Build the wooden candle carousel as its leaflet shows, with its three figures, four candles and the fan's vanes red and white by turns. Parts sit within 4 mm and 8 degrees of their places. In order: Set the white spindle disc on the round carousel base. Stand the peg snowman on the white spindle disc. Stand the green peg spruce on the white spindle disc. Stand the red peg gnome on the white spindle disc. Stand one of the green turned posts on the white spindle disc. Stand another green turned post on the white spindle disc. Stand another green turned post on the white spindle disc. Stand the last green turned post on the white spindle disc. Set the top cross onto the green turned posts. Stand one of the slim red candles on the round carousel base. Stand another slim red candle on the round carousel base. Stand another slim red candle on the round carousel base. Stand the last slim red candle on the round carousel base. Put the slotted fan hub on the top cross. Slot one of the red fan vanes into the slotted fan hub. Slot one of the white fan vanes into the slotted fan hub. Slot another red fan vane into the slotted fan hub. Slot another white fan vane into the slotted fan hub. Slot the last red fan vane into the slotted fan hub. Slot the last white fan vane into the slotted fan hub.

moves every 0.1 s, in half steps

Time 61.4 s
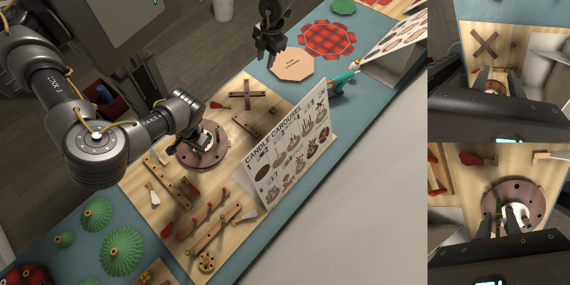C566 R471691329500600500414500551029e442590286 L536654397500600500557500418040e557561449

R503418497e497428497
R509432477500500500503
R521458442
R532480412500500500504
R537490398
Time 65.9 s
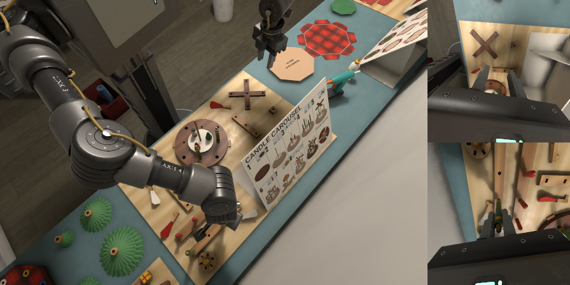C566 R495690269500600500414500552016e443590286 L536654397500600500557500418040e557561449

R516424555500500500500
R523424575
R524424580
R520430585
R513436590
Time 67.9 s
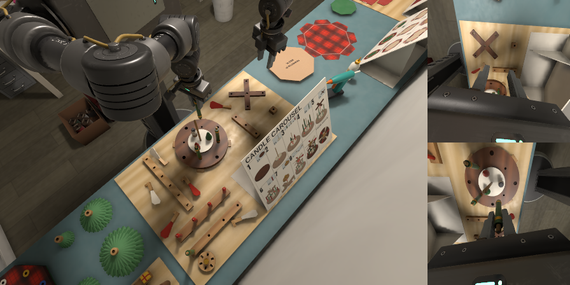C566 R474666362500600499414500552016e462570310 L536654397500600500557500418040e557561449

R488592527
R496588507
R500570500501500498500
R500548500
R499530502
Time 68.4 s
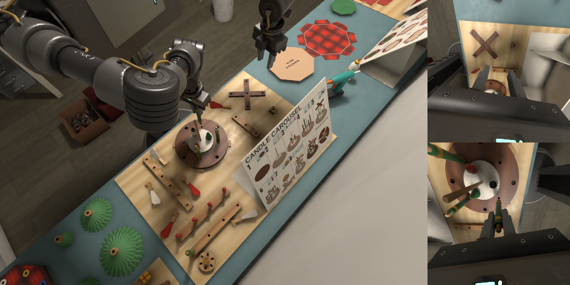C566 R472684366500600500415500552016e466587313 L536654397500600500557500418040e557561449

R499516502
R500508500
R501504498
hold
hold
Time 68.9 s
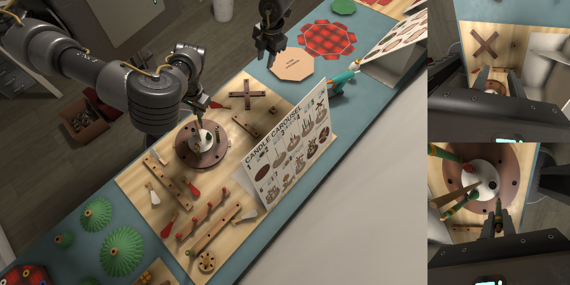C566 R472687366500600500414500552016e466589313 L536654397500600500557500418040e557561449

hold
hold
R499508502
R499516502
R499518502
R500514500
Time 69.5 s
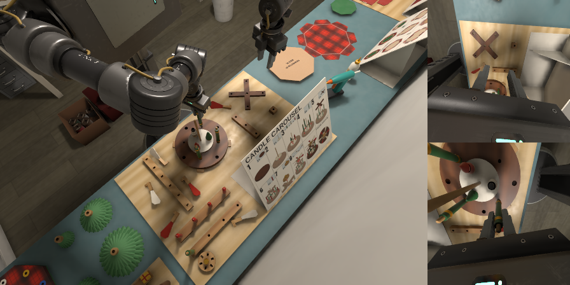C566 R472690366500600500414500552016e466591313 L536654397500600500557500418040e557561449

R500512500
R500512500
R500512500
R500514500
R500514500
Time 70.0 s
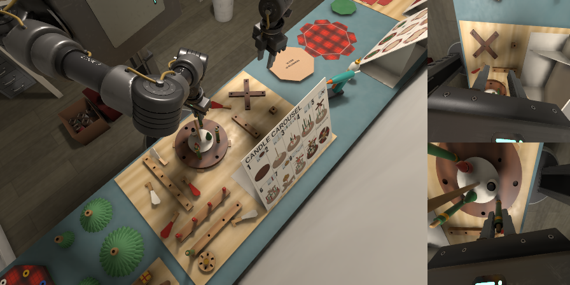C566 R472693366500600500415500552016e466594314 L536654397500600500557500418040e557561449

R498514499
Re502500504
hold
R500502500
hold
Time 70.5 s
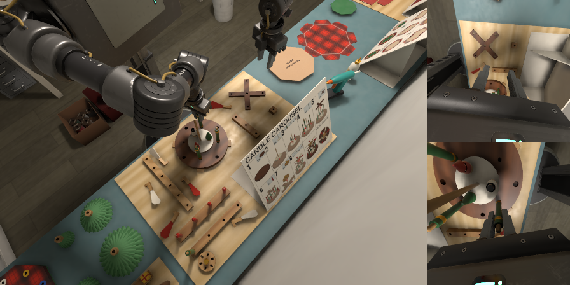C566 R472695366500600500414500552016e466595314 L536654397500600500557500418040e557561449

hold
R500502500500500500513
hold
hold
hold
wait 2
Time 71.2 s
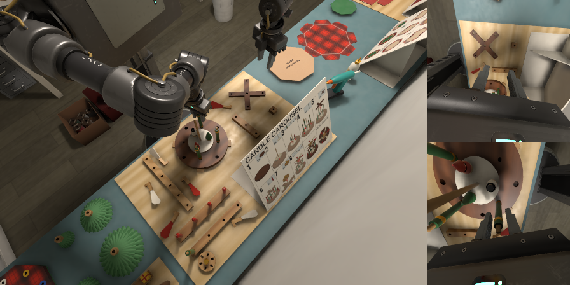C566 R472695366500600500414500552029e466595314 L536654397500600500557500418040e557561449

R500480500
R500448500
R498424499
R494416495
R476432479500502500500
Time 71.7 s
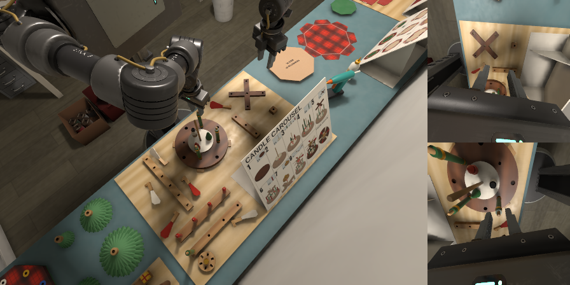C566 R472680365501600500415500552029e466584313 L536654397500600500557500418040e557561449

R446462452500504500500
R422488431500506500503
R414500422502506501500
R415500420502506501500e434496423
R417500419499506502500
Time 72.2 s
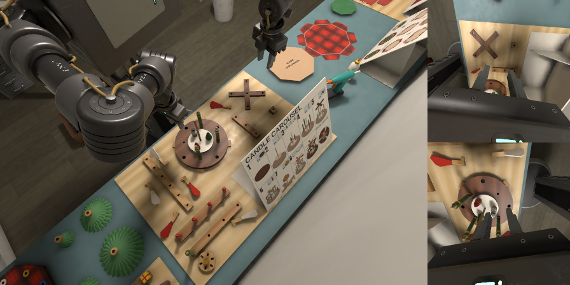C566 R454677350501600501417500556032e453580296 L536654397500600500557500418040e557561449

R429498414499506502500
R447498402499506502500
R470496390500508500500
R493496387500508500503
R513496388500506500500e392480451
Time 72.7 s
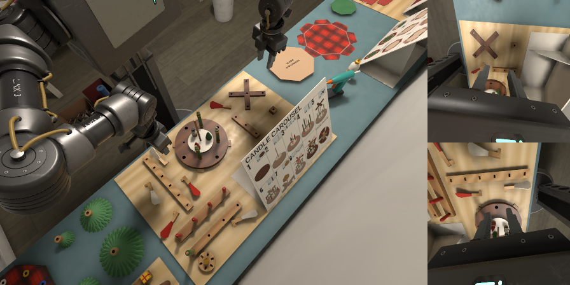C566 R443676322500600501421500561035e424579274 L536654397500600500557500418040e557561449

R528494390499506502500e415478467
R535494391499506502500
R536494392500506500500
R536494389498506499500
R532496391498506499500
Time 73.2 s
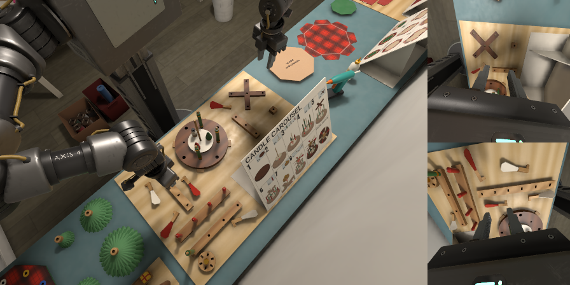C566 R452675294500600500424500565035e406576268 L536654397500600500557500418040e557561449

R533496389498506499503
R534494392500506500500
R535494391499506502500e509494502
R535494391497506500500e523494507
R536494389498506499500e532498509
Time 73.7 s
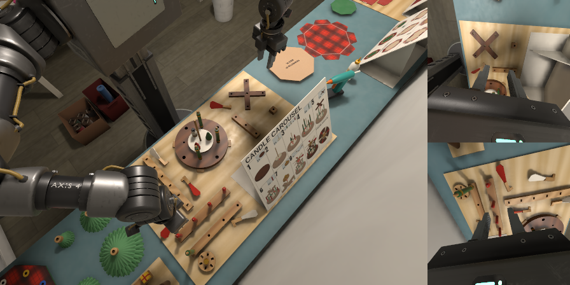C566 R461674266500600500428500569038e406575268 L536654397500600500557500418040e557561449

R535494391498506499500
R534498395498506499500
R530506405497506500500
R523514430
R513522463
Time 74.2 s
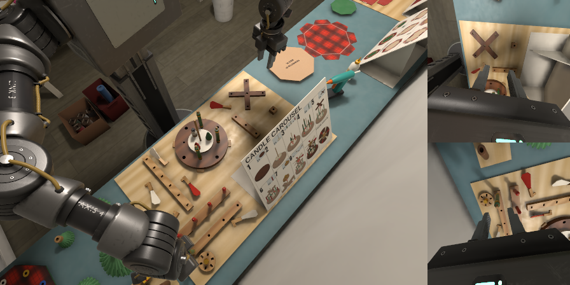C566 R468675243500600500431500572038e419578272 L536654397500600500557500418040e557561449

R502522491
R499516502
R499508502
hold
hold
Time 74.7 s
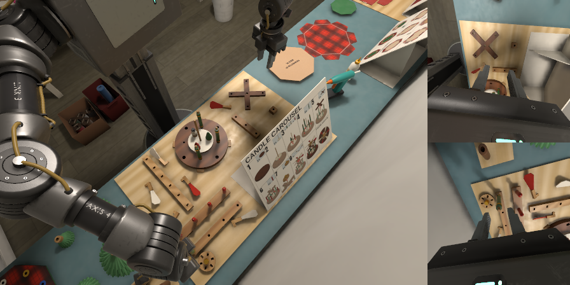C566 R468678242500600500430500572038e420581273 L536654397500600500557500418040e557561449

hold
hold
hold
R500518500
R500536500
R499552502
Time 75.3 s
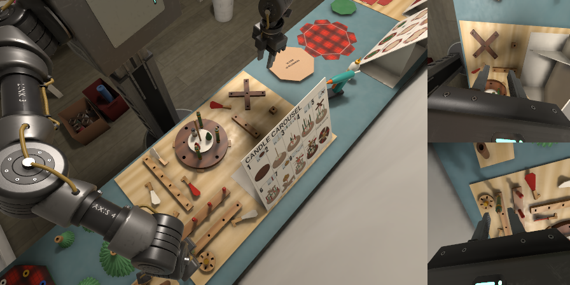C566 R468683242500600500431500572038e421584273 L536654397500600500557500418040e557561449

R500556500
R500554500
R500548500
R500536500
R500526500
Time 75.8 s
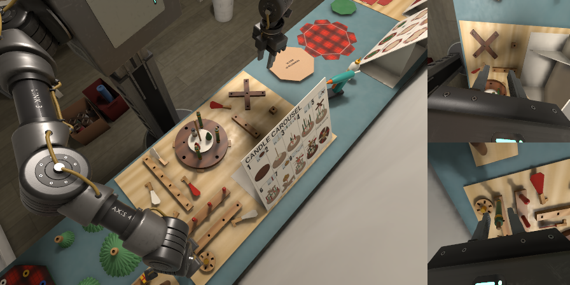C566 R468695242500600500431500572038e424593275 L536654397500600500557500418040e557561449

R500514500
hold
hold
R500498500500500500462
hold
hold
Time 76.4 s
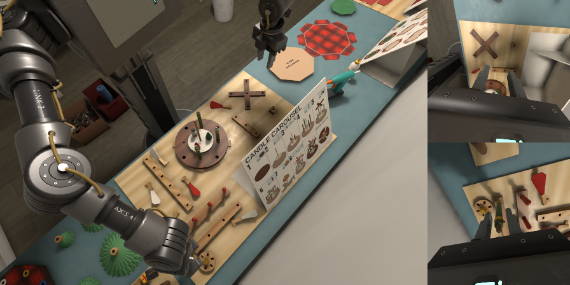C566 R468696242500600500430500572023e425594275 L536654397500600500557500418040e557561449

hold
hold
hold
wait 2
R499466502 L491530511500498500508
R496436507 L483562523500494500517
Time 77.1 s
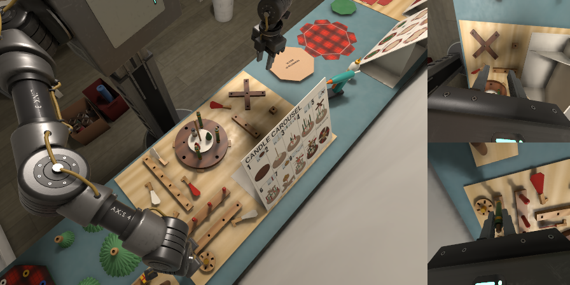C566 R468694242500600499430500572016e424592275 L536656397500600500557500418040e557563449

R486440541 L478588532500490500500
R471468583 L477596533500488500513
R465486606 L476598532500488500500e510570501
R462490610 L476598532500490500508
R464494608 L476598532500490500500
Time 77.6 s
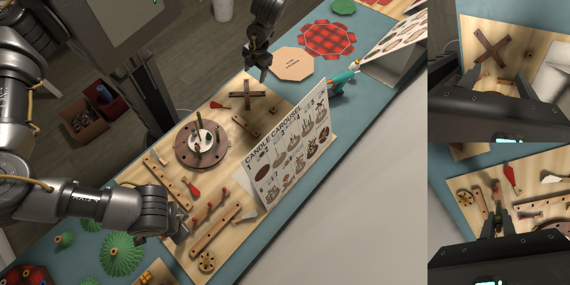C566 R461685264500600499430501572016e410583269 L529683406500600500565500424075e560580448

R464494611 L476600532500490500505
R464492611 L482590527500490500500
R464490611 L486576520
R461492611e500494500 L492554512498496499500e494540500
R462492610e513498503 L496534505
